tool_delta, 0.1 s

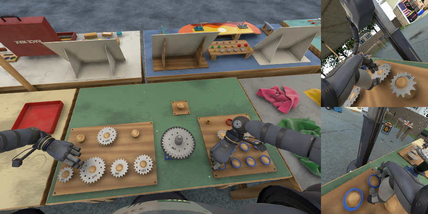R 282 711 164, 13 96 -23, -82 -3 -58, 28, tips 16 17 107, 16 76 108, 6 44 74, -10 40 66, -21 39 59. L -359 660 160, 54 82 -19, -75 57 33, 19, tips 15 -30 124, 24 -64 126, 7 -64 125, -10 -40 66, -21 -39 60. Base. Head -5 55. Camera 720, 0 82 57, 100 0 0

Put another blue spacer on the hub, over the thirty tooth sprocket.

R500500500500500500493t501505499i501496500m500500500r500500500l500500500 L500500500500500500499t500500500i500499500r500500500l500500500 B500500500
